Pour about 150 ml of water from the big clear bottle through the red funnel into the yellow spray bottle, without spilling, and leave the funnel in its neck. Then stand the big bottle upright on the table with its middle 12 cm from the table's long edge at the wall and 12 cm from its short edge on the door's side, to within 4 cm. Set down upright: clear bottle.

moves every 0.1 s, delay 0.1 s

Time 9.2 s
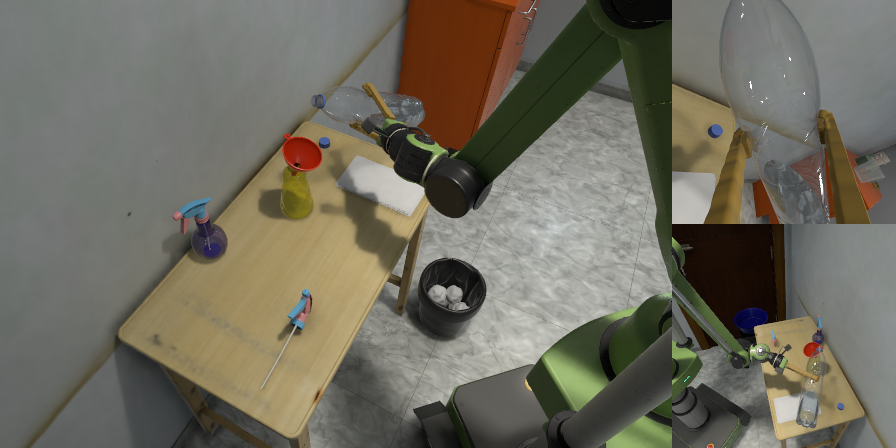C551 R513683485464520591531411532076e586559381

R504502468506510486500
R500501466506509487500
R495501468505508488500
R494500475503506490500
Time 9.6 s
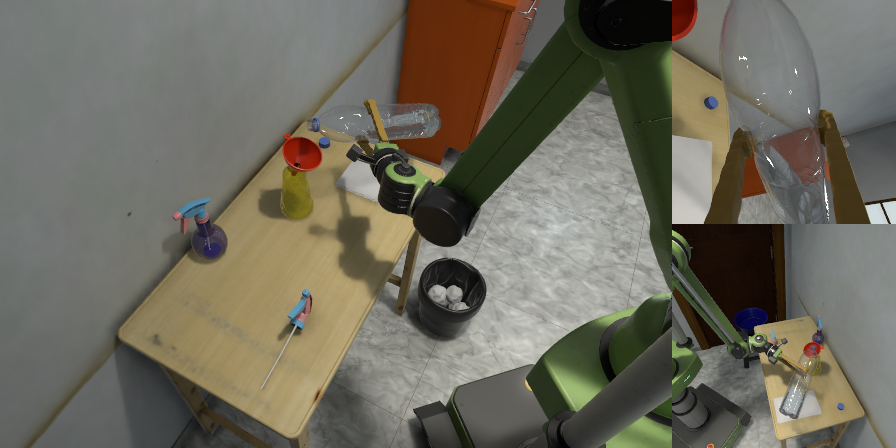C551 R514684472481517597517404521076e578560374

R494499481502504493500
R496499489
R498499495501500498500
hold
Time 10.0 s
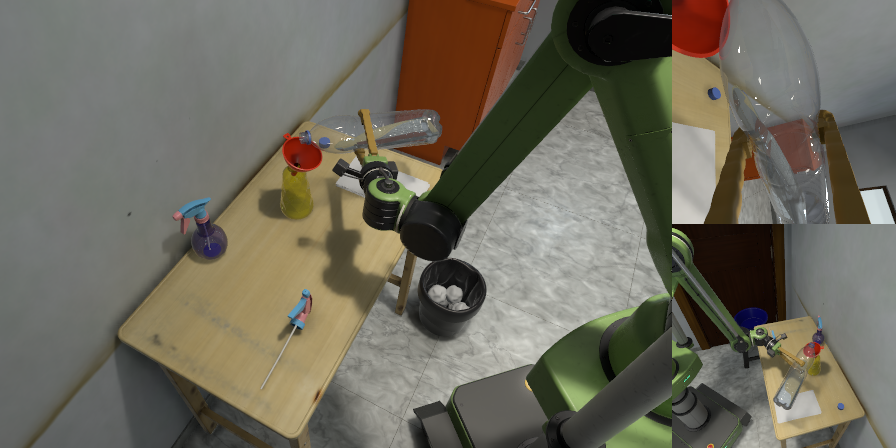C551 R512684466487516598511402518076e573562369

hold
hold
R501498498500501498500
R500498498500501497500
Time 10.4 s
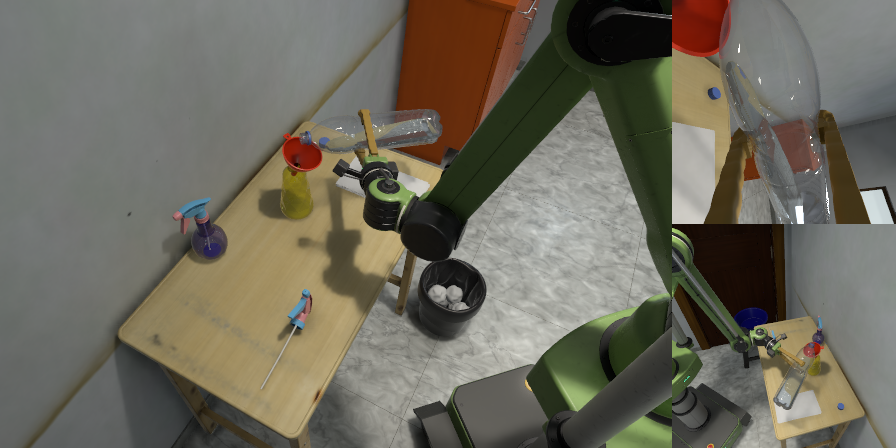C551 R512684466487516598510402518076e572562369

R500498499500501497500
R500498499499501497500
R500498498498501496500
R501497498498501496500
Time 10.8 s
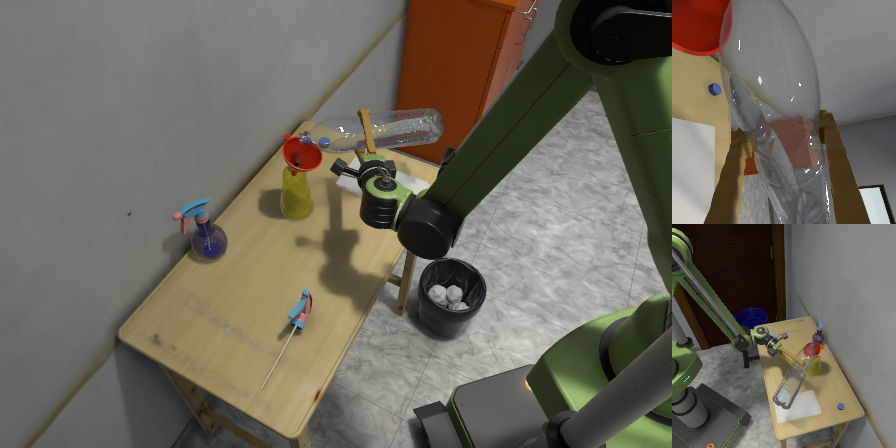C551 R512684466490519598507402519076e573561368

R500497498497501495500
R500497498496500494500
R501496498496500494500
R501496499496501494500
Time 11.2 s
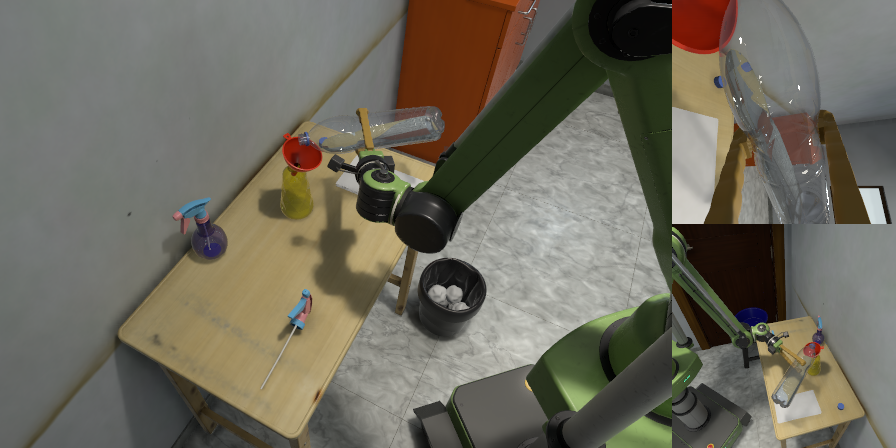C551 R512684466492525597501403525076e576559366

R500497498496501494500
R500496498496501494500
R501496498495501493500
R500496498495501493500
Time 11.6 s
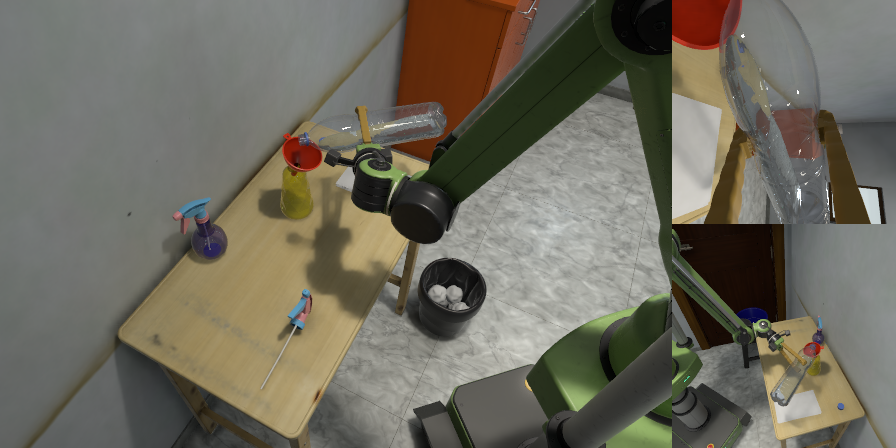C551 R513683465496532595493405532076e579556364

R500496498496500494500
R500496499497500495500
R500497499497500495500
R500498499497500495500
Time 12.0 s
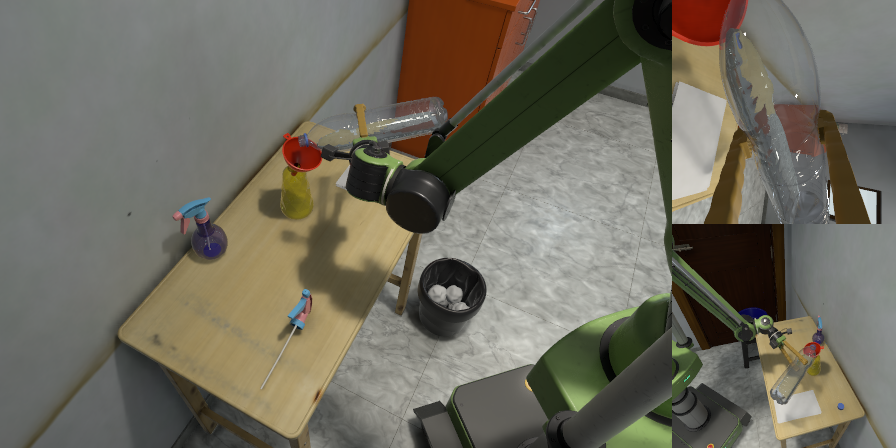C551 R512682465500538592486409538076e583553362

R500497498498500496500
R500497498498500497500
hold
R501498499500500499500
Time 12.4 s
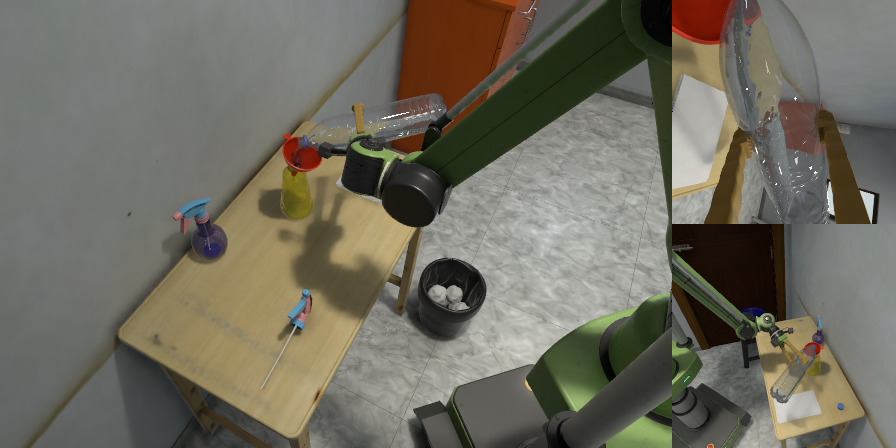C551 R512682465502542591481411542076e584552362

R500498499
hold
hold
hold
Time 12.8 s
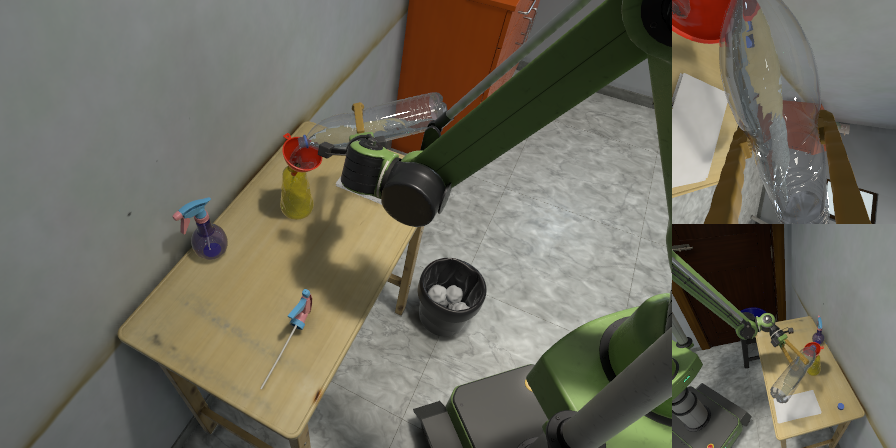C551 R512682465502542591481411541076e584552362

hold
hold
hold
hold
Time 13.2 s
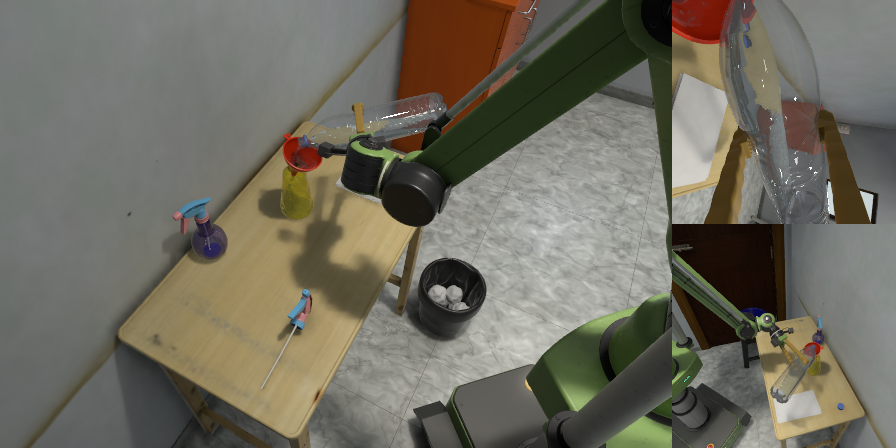C551 R512682465502542591481411542076e584552362

hold
R500498498500500499500
hold
hold
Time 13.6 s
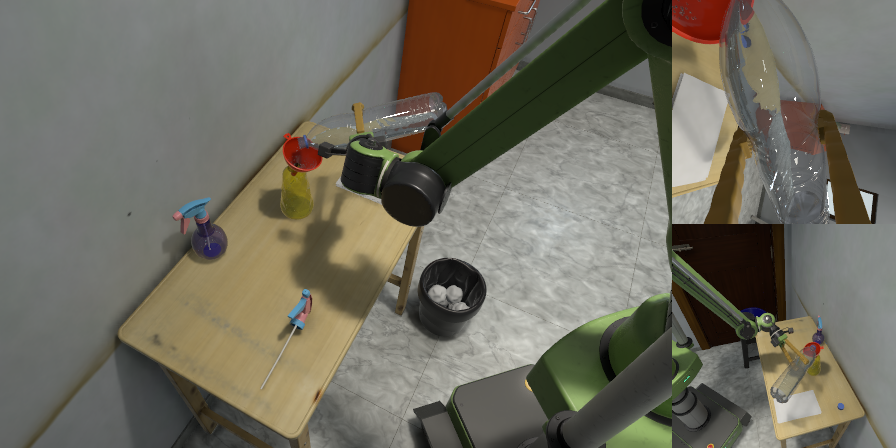C551 R512682465503542591480411542076e584552362

hold
hold
hold
hold
